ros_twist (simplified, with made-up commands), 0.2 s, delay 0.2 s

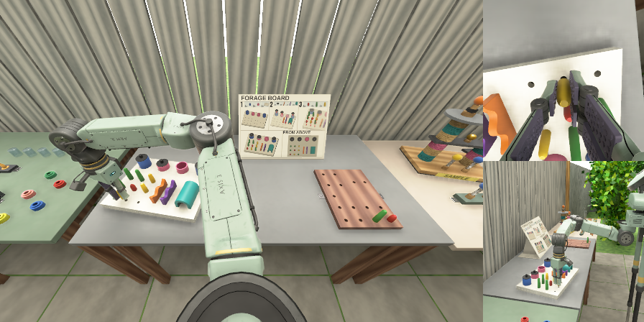R 598 427 67, 0 0 -100, 34 94 0, 15. Base. Head 0 42. Camera 239 0 553, 74 0 -67, 0 -100 0

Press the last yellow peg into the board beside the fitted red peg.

twist: {linear: {x: 0.000, y: 0.000, z: -0.068}, angular: {x: 0.00, y: 0.00, z: 0.00}}
gripper: {position: 0.000}
cmd_vel: {linear: {x: 0.000, y: 0.000}, angular: {z: 0.00}}
head: {pan: 0.00, tilt: 0.00}
